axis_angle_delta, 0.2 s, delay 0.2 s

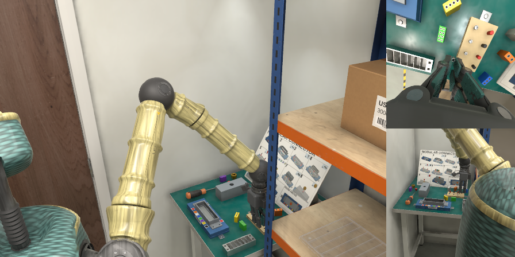R 458 -693 73, 0 0 -100, 34 -94 0, 8. Camera -612 -377 1009, 90 -6 -43, -10 -99 -6

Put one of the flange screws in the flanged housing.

position: 1.1 8.9 2.0; rotation: -0.78 0.39 -0.50 0.1; gripper: 0.0
